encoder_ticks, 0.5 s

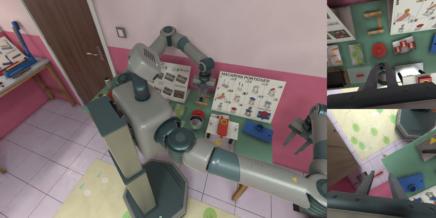R joints 93 64 -89 93 -89 94 -146, 610 -469 198, 0 0 -100, 8 100 0, 49. L joints 108 24 -102 119 102 -79 126, 492 66 209, -1 1 -100, 57 -82 -1, 21. Torso joints 702. Base. Camera -127 -495 987, 34 60 -73, 83 -56 -7
3109,2778,1041,3108,1041,3114,382,49,3272,2322,883,3401,3204,1147,3487,21,702,0,0,2048

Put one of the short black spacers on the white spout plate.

3110,2778,1041,3110,1041,3115,383,49,3259,2031,924,3129,3247,1134,3514,0,702,0,0,2048
